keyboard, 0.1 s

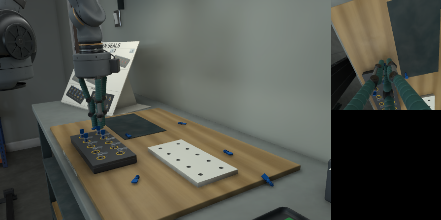R -200 232 785, 0 100 0, 54 0 84, 10. Base. Camera 278, -1 25 97, 100 4 0

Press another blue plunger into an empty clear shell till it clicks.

> a1 r10 w2 e1 x1
